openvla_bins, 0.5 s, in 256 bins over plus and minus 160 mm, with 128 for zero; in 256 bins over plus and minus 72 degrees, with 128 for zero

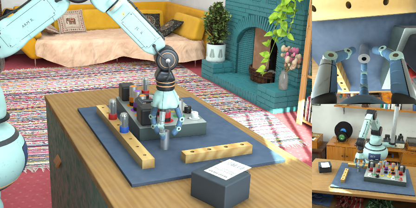R 29 94 1588, -1 95 30, 22 -29 93, 46, tips 0 -31 147, 27 15 147, -26 15 146. Base. Camera 646, 1 -95 -31

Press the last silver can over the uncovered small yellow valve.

128 132 129 128 128 128 78 128 130 128 126 127 128 130 127 128 128 128 128
